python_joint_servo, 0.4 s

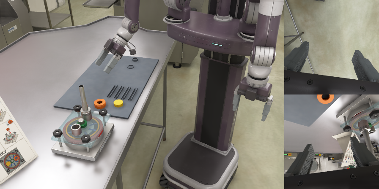R joints 20 11 55 106 0 -37 0, 458 -333 1023, 67 -24 -71, 34 94 0, 78. L joints 21 27 27 108 0 19 -21, 377 312 993, 0 0 -100, 0 100 0, 94. Torso joints 831. Base. Camera 1243 497 1630, -65 -51 -56, -60 80 -3
right.servo_j([0.348, 0.193, 0.952, 1.848, 0.001, -0.639, -0.004])
right.gripper.move(0.078)
left.servo_j([0.370, 0.463, 0.475, 1.876, 0.002, 0.328, -0.372])
left.gripper.move(0.094)
torso.move(0.831)
base.move(0.000, 0.000, 0.000)

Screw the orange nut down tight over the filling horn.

right.servo_j([0.345, 0.489, 1.052, 1.620, 0.003, -0.809, -0.003])
left.servo_j([0.371, 0.462, 0.476, 1.878, 0.002, 0.327, -0.373])
